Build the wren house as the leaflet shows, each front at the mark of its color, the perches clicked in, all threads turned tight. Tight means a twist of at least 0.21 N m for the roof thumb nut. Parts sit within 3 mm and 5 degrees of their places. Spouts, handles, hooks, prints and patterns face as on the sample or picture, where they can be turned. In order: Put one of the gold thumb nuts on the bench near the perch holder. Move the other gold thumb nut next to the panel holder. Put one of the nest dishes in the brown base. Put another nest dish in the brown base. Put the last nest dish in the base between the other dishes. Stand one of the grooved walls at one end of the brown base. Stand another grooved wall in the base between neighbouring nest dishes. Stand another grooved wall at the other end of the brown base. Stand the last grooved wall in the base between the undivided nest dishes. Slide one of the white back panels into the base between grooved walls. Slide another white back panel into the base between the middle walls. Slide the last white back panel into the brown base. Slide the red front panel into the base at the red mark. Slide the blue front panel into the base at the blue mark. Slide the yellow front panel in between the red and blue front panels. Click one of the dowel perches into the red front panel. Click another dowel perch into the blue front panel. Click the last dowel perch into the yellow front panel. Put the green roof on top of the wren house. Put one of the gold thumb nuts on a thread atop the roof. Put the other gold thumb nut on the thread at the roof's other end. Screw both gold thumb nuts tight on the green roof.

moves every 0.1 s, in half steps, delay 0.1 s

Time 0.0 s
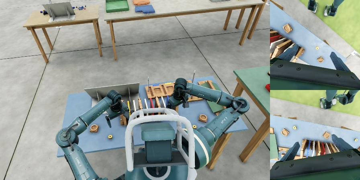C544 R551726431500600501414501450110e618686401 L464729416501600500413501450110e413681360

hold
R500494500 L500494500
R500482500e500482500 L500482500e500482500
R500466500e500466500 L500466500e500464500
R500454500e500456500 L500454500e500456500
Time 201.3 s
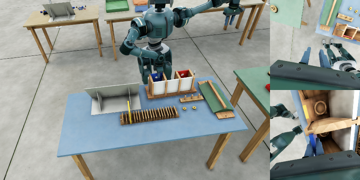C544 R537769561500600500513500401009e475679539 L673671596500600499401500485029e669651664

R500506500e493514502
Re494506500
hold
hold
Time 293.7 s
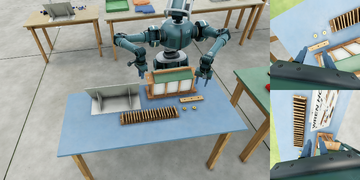C544 R499726517501600499452501588024e458681579 L605733497499600500413499550052e650671557

hold
hold
hold
L498520499
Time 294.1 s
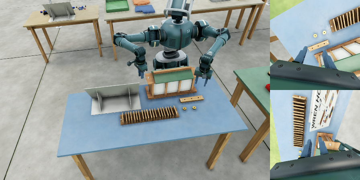C544 R499726516501600499452501588024e458681579 L605733496499600500413499550052e650671557

L497546495
L495578496
L497602497
L498616499
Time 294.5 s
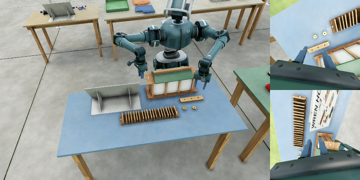C544 R499726516501600499452501588024e458681579 L604746496499600500413499549052e649679554

L501620498
L500620500
L500616500
L500608500
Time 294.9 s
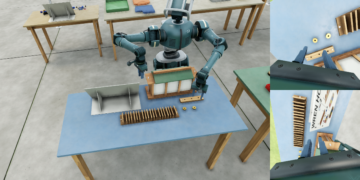C544 R499726516501600499452501588024e458681579 L604773495499600500413499549052e647695552

L500594500
L499570502
L500544500
L501522498
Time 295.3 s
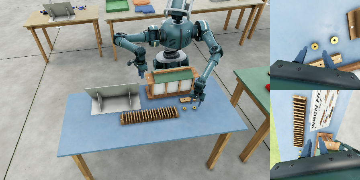C544 R499726516501600499452501588024e458681579 L604791495499600500413499549052e643705552

L500510500
hold
hold
hold
L501514498
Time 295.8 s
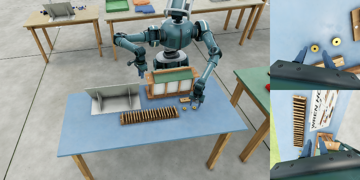C544 R499726516501600499452501588024e458681579 L604793495499600500413499549052e643706552

L501528498
L499532502
L500526500
L500518500
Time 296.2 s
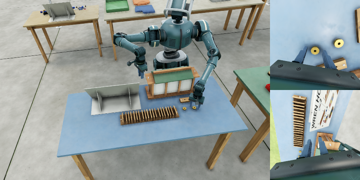C544 R499726516501600499452501588024e458681579 L604798495499600500413499549052e641711552

L500508500
hold
hold
hold
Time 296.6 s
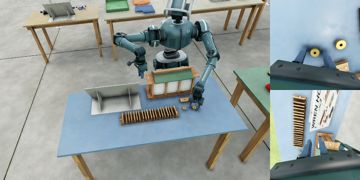C544 R499726516501600499452501588024e458681579 L604800495499600500413499549052e641712552

L500500500500502500460
L500500500500502500460
L500500500500500500460
L500500500500500500460
L500500500500500500467
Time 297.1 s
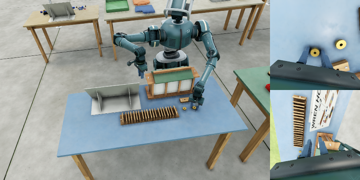C544 R499726516501600499452501588024e458681579 L604800495499600500413499550028e641712552

hold
hold
hold
R507506498500500500528 L500490500
R524518494 L502474501
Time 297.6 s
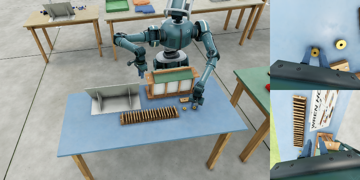C544 R499726516501600499452501588026e458681579 L604799495499600500413499550025e641711552

R547536488 L519452509e537450495
R570554481 L545436521e571428501
R586566477 L569428534e590418510
R592572477500498500500 L581428542e598422522
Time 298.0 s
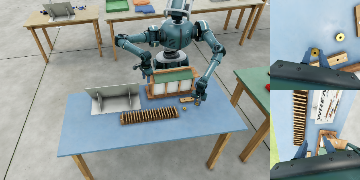C544 R513737512501600500452501588052e465680569 L613787499499600499413500550025e654697553

R592572477 L585428543e593428531
R592572477 L585432546e593440542
R593572476 L585432546e597462550
R593572476 L586428544e592462559
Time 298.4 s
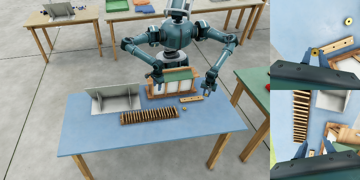C544 R534753507501600500452500587052e479682555 L631771509499600499413500550025e676684562

R591570476 L585430543
R593572476498498499500 L586430544
R593570476 L586430544
R592570474 L586430544
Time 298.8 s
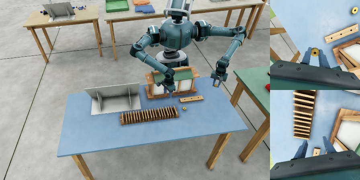C544 R554769502501600500451500587052e497689543 L650756519499600499413500550025e692676577

R592570474 L586430544e566500579
R593572476 L586430544e559504581
R588568476 L586432544
R578562478 L588430545
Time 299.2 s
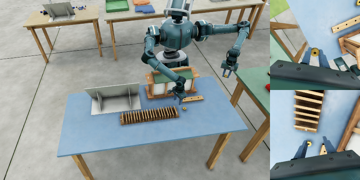C544 R574785497501600500451500587052e519701538 L668741528499600499413500550025e705676595

R561546482 L582432543
R543532487 L573440538
R524518491 L557454529
R510508495500498500500 L538470517
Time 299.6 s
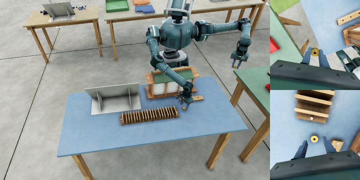C544 R584793494501600500451500587052e530708538 L683729536499600499413500550025e710677606

L522482511
L512490505
hold
hold
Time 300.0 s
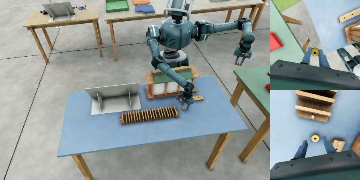C544 R585793494501600500450500587052e532709538 L687725538500600500413500550025e711678610

hold
hold
R500516500
R500530500498500499500
R500532503
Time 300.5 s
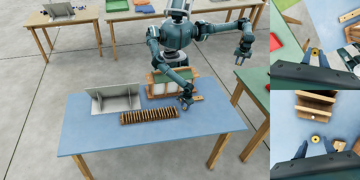C544 R585796494501600500450500587052e533711539 L687725538500600500413500550025e711678610

R499526502
R500518500
R500508500
R500502500
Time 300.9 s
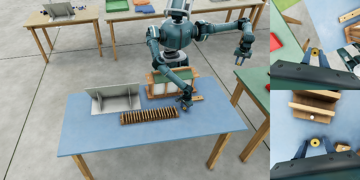C544 R584800494501600500450501587052e534714539 L687725538500600500413500550025e711678610

hold
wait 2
R500500500500500500460
R500500500500500500460
R500500500500500500460
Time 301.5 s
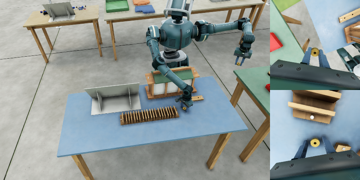C544 R584800494501600500450501587041e534714539 L687725538500600500413500550025e711678610

R500500500500500500463
hold
hold
R500490500 L492502503500496500500
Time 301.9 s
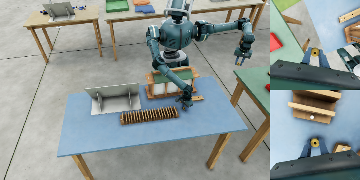C544 R584800494501600500450501587025e534714539 L687725538500600500413500550025e711678610

R500470500 L476506509500488500500
R497442503 L449514516500478500500e497492497
R491414508 L419522525500468500500e494486492
R477404517502492501500 L403524529500460500500e490484484
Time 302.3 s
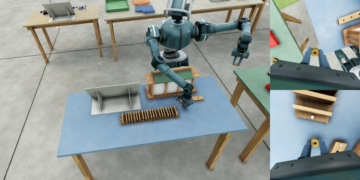C544 R584791494501600499450501587025e529706538 L679728541500600500408500539025e711677609

R461406527502476501500e435424499 L394528532500456500500e487484472
R444416539500460500500 L392530532500456500500e481476464
R431426551502452501500 L392528532499456502500
R423432557502448501500 L392528532499454502500
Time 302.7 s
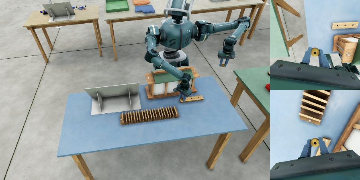C544 R575772501501600499433502574025e511690539 L656734548501600500400501508025e706672601

R419432559503446500500 L392528532500454503500
R419434559503448500500 L393528531500456503500e445466433
R417434561502448501500 L390528531502456501500e429460427
R416436559502448501500 L400526529500458500500
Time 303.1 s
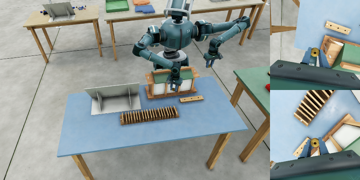C544 R557757514501600499410501543025e489681548 L632741555500600500403500474025e694664586

R417436558502446501500 L414524525499462502500
R419434559502446501500 L435520520499472502500
R419434559502448501500 L461518511502484501500
R419436559502448501500 L483514504502492501500
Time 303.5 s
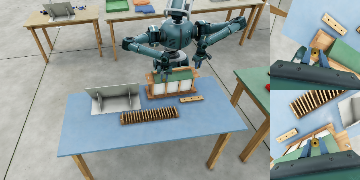C544 R539742527501600499400501504025e470679563 L615746560500600500413500451025e682661576

R419436559502446501500 L496508499
R424450556502448501500 L500504500
R434470548503448500500
R446498537503458500500
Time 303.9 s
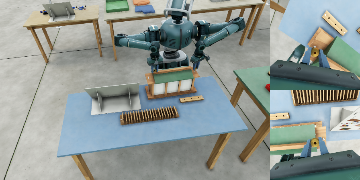C544 R522730540501600499406501465025e457684581 L614748560500600501414500449025e681661575

R459528528502476501500
R472552520502490501500
R485568511500496500500
R493568505
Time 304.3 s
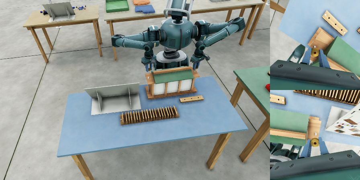C544 R514738546501600500413501450025e452691588 L614748560500600501414500449025e681661575

R497550500
R500530500e499500502
R500514500
L500500500
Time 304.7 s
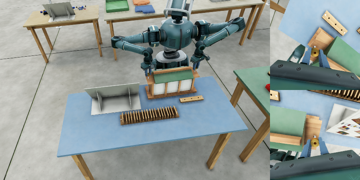C544 R514748546501600500413501450025e452692589 L614748560500600501414500449025e681661575

R500502500
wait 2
R500500500 L500500500
R501504498 L500504500
R501508498 L502508501497500500500
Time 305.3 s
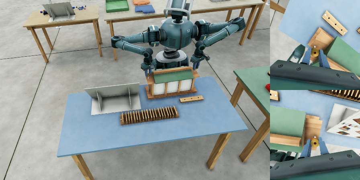C544 R514748546501600500413501450025e452692589 L614748560500600501414500449025e681661575

R501508498 L502510501
R501508498 L502510501
R500510497 L500512500
R498510499 L500512500
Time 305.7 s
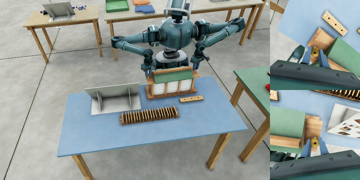C544 R514750545501600500413501450025e452692588 L614750560500600499414500449025e680662574

R500508500 L500510500
R502508501 L500510500
R500510500 L500512500
R500512500502500501500 L500510500
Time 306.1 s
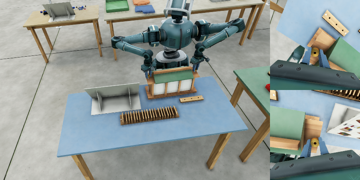C544 R514752545501600500413500450025e452692588 L614753560500600499414499449025e680663573

R500508500 L500506500
R500508500
hold
hold
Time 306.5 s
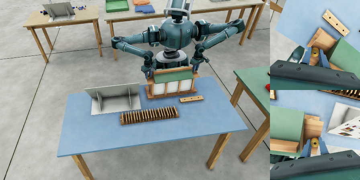C544 R514754545500600500413500450025e452693587 L614754560500600499414499449025e680664572

hold
hold
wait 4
R500500500500506500500 L500500500500512500500
R500502500500522500500 L500502500500546500500
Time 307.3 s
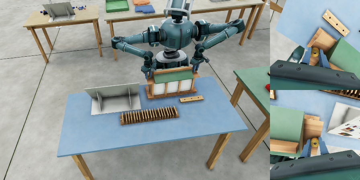C544 R514754545500600500412500452025e452693587 L614754560500600499412500453025e680664572

R500504500500536500500 L500504500500576500500
R500506500500542500500 L501502498500588500500
R500504500500542500500 L501502498498590499500
R502504501500542500500 L501504498498592499500
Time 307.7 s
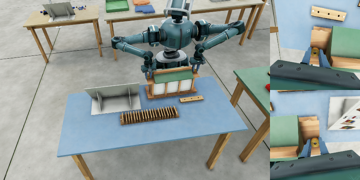C544 R514754545500600500402500479025e452693587 L614754560500600500401500514025e682667572

R502504501500542500500 L501504498500590500500
R502504501500542500500 L501502498498590499500
R502504501500544500500 L501502498498592499500
R503504500500544500500 L501504498498592499500
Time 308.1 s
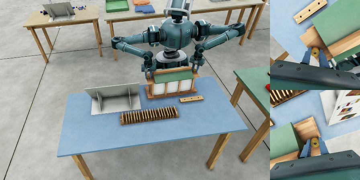C544 R514754545500600500401500511025e452693588 L614754560499600500432500573025e683671571

R503502500500542500500 L503504497498590499500
R503504500500542500500 L503502497498590499500
R503504500500542500500 L503502497498590499500
R503502500500542500500 L503502497498590499500
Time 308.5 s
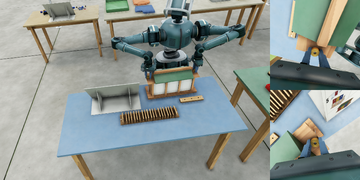C544 R514754545500600500409500541025e452694588 L614754561499600500494500600025e684674571

R503502500500544500500 L503504497498592499500
R503502500500542500500 L503504497498590499500
R503504500500542500500 L503502497498592499500
R503504500500542500500 L503502497498590499500
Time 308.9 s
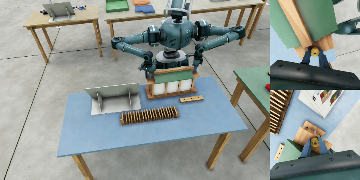C544 R513754545500600500424500565025e452694588 L614754561499600500551500586025e685676571

R503504500500544500500 L503504497498592499500
R503502500500544500500 L503504497498592499500
R504502498500542500500 L502502494497590500500
R504504498500542500500 L502502494497590500500
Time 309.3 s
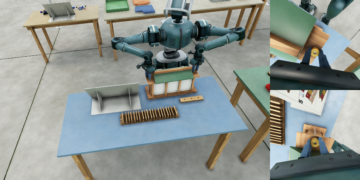C544 R513754545500600500452500588025e452694588 L614754561499600501597500525025e686679570

R504504498500542500500 L501502496497590500500
R504504498500542500500 L501504496497590500500
R504502498500542500500 L501504496497592500500
R504502498500542500500 L501502496497590500500
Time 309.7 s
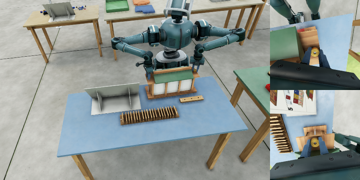C544 R513754546500600500478500598025e452694588 L614755561500600500594500466025e687680570

R504504498500544500500 L501502496498592499500
R504504498500542500500 L501504496498588499500
R504504498500526500500 L501504496497556500500
hold
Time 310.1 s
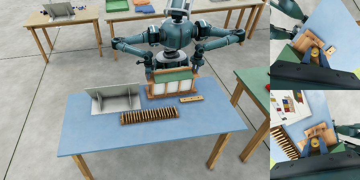C544 R513754546500600500510500600025e452695588 L614755561500600500552500415025e687682570

hold
hold
R501500498 L501500498500500500500
hold
hold
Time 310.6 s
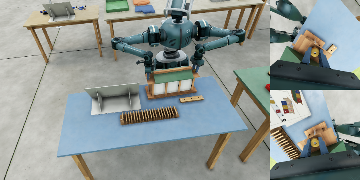C544 R513754546500600500510500599025e452695588 L614755561500600500550500414025e687683570

hold
R500500500 L500500500500500500500
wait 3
R500500500500500500511 L500500500500500500511
hold
hold
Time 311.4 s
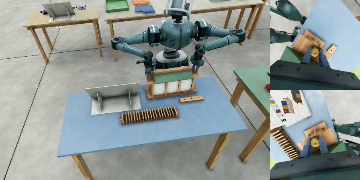C544 R513754546500600500510500599035e452695588 L614755561500600500550500414034e687682570

hold
R501500498500492500500 L500500500500492500500
R503502500500454500500 L500502497498452499500
R504504498500414500500 L501504496498412499500
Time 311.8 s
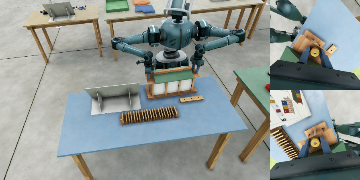C544 R514754546500600500503500600036e452695588 L614755561500600500556500417036e687682570

R503504500501394498500 L501502498499394502500e499496502
R501500498501390498500 L500500500499390502500
R500500500498390499500 L500500500500392500500
R500500500500390500500 L500500500500392500500e496494499
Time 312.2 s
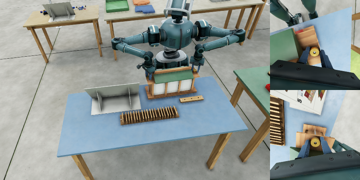C544 R514755545500600500431500573036e452695588 L614755560500600499598500482036e687682570

R500500500500392500500 L500500500500392500500
R500500500501392498500 L500500500500392500500e500494500
R500500500501390498500 L500500500500390500500
R500500500500390500500e501494498 L500500500500392500500e499490502
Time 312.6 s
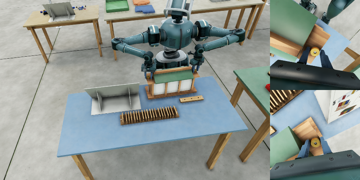C544 R514755545500600501400500499036e452695587 L614755560501600500580499560036e686681570

R500502500500390500500 L500500500499390502500
R500500500500392500500 L500500500499392502500
R499500502501390498500 L500500500500392500500e497490500
R500500500501390498500 L500500500500392500500
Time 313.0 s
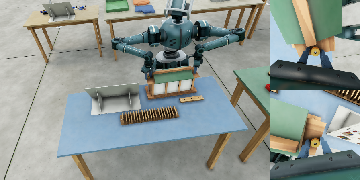C544 R514755546500600501434500425036e453695587 L614755560500600501510499600036e686679570

R498500499500392500500 L499500502500392500500
R500500500500392500500 L499500502500392500500
R500500500501390498500 L500500500500390500500e499490502
R500500500501390498500 L500498500499390502500
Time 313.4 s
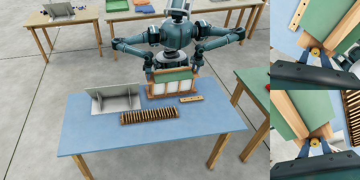C544 R514755546499600501510501401036e453695587 L614755560500600501434499575036e686678570

R500500500500388500500 L500498500500390500500
R500500500500390500500e500494500 L500500500500390500500e499490502
R500500500500390500500 L500500500500390500500
R500500500500390500500 L500500500500392500500e496488502
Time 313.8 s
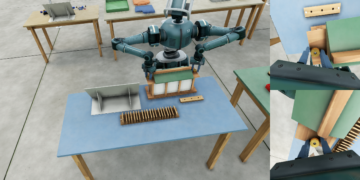C544 R514755545499600500580501441036e453695587 L614755560499600500400499502036e685676571

R500502500503390500500 L500500500500390500500
R500500500501392498500 L500500500500392500500
R500500500500392500500 L500500500500392500500e494488500
R500500500500396500500 L500500500500398500500
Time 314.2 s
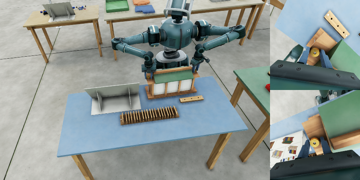C544 R514755545500600500598500520036e452695587 L614755560499600500431499427036e685673571

R500500500500436500500 L500500500500438500500
R500500500500478500500 L500500500500478500500
hold
R500500500500500500464 L500500500500500500464
